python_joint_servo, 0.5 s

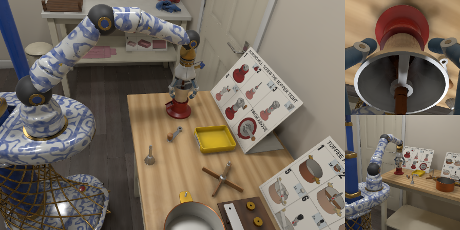R joints -31 43 -14 69 10 69 101, 581 228 113, 0 1 -100, 12 -99 0, 76, tips 0 -46 147, 40 23 147, -40 23 147. Torso joints 539. Base. Camera 504 -674 788, 4 74 -67, 99 4 11
arm.servo_j([-0.548, 0.742, -0.242, 1.204, 0.178, 1.212, 1.761])
arm.gripper.move(0.076)
arm.move_thumb(0.000, -0.046, 0.147)
arm.move_index(0.040, 0.023, 0.147)
arm.move_middle(-0.040, 0.023, 0.147)
torso.move(0.539)
base.move(0.000, 0.000, 0.000)

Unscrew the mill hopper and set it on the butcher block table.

arm.servo_j([-0.608, 0.752, -0.346, 1.209, 0.253, 1.217, 2.216])
arm.gripper.move(0.057)
arm.move_thumb(0.000, -0.036, 0.146)
arm.move_index(0.030, 0.017, 0.146)
arm.move_middle(-0.030, 0.017, 0.146)
